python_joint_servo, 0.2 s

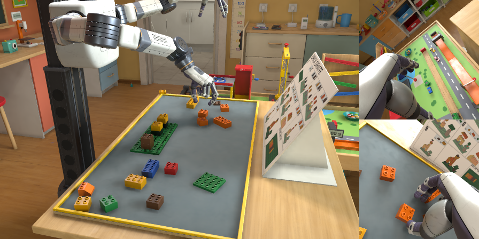R joints 99 42 -113 108 -128 65 -93, 589 -171 72, 1 0 -100, 99 -13 1, 44, tips 15 17 124, 23 76 125, 6 76 125, -10 40 66, -21 39 60. L joints 101 62 -68 107 78 -93 42, 538 301 337, 0 0 -100, -100 0 0, 96, tips 15 12 123, 21 -106 124, 4 -106 125, -13 -107 122, -28 -104 102. Torso joints 612. Camera 807 -1339 517, -24 88 -40, 97 25 -1
right.servo_j([1.732, 0.726, -1.979, 1.883, -2.238, 1.130, -1.617])
right.gripper.move(0.044)
right.move_thumb(0.015, 0.017, 0.124)
right.move_index(0.023, 0.076, 0.125)
right.move_middle(0.006, 0.076, 0.125)
right.move_ring(-0.010, 0.040, 0.066)
right.move_little(-0.021, 0.039, 0.060)
left.servo_j([1.763, 1.085, -1.180, 1.869, 1.369, -1.616, 0.738])
left.gripper.move(0.096)
left.move_thumb(0.015, 0.012, 0.123)
left.move_index(0.021, -0.106, 0.124)
left.move_middle(0.004, -0.106, 0.125)
left.move_ring(-0.013, -0.107, 0.122)
left.move_little(-0.028, -0.104, 0.102)
torso.move(0.612)

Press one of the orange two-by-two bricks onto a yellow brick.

right.servo_j([1.723, 0.727, -1.982, 1.879, -2.249, 1.123, -1.613])
right.move_thumb(0.014, 0.018, 0.124)
